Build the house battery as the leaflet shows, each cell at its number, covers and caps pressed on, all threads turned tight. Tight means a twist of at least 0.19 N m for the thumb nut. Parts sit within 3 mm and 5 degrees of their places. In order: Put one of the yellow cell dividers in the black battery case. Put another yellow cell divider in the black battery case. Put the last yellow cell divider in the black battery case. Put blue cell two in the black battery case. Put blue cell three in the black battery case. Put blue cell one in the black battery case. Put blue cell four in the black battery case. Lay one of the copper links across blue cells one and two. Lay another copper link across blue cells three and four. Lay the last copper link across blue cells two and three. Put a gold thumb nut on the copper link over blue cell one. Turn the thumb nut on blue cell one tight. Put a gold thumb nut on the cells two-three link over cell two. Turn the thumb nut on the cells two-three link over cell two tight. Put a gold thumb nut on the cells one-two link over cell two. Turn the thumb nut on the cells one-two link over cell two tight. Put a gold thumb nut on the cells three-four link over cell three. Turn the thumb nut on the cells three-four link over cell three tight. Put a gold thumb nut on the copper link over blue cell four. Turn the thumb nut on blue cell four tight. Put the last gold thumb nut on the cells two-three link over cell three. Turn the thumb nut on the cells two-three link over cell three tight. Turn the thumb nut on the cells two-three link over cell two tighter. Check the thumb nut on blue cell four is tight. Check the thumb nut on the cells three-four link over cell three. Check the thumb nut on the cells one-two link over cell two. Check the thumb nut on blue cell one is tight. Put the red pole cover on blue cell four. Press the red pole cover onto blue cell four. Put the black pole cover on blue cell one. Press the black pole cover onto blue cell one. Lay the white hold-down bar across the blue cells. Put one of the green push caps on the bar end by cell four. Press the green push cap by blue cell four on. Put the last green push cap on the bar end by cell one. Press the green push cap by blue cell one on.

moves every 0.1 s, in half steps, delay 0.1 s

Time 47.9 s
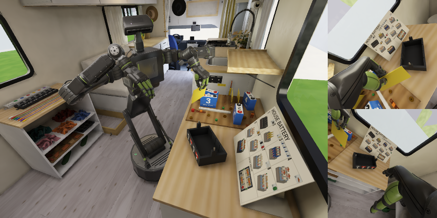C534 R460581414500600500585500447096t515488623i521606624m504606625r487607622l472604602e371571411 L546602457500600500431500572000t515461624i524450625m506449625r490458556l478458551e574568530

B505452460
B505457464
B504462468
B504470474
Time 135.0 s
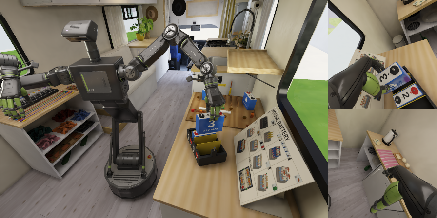C534 R334581396500600500532500405096t515488623i521606624m504606625r487607622l472604602e268572447 L552611401501600500486500599042t515481624i523424625m506424625r490457556l478459551e514528481

L501500504499500498500
hold
hold
L501490504
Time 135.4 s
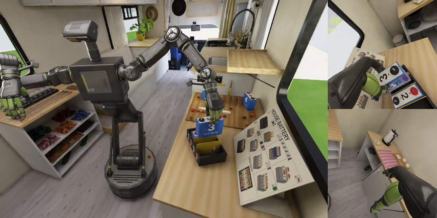C534 R334581397500600500532500405096t515488623i521606624m504606625r487607622l472604602e268572447 L552614401502600500486500599042t515481624i523424625m506424625r490457556l478459551e514528481

hold
L503490503
L503488503
hold
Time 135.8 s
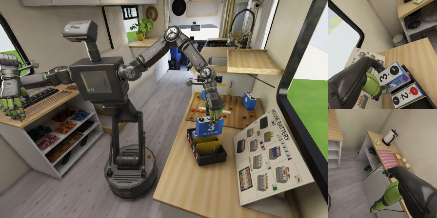C534 R334581397500600500532500405096t515488623i521606624m504606625r487607622l472604602e268572447 L552614401502600500486500599042t515481624i523424625m506424625r490457556l478459551e514528481

hold
hold
L501504504
L501514504
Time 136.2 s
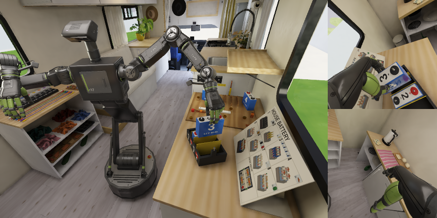C534 R334581397500600500532500405096t515488623i521606624m504606625r487607622l472604602e268572447 L552613401502600500486500599042t515481624i523424625m506424625r490457556l478459551e514528481

L501512504
hold
hold
hold
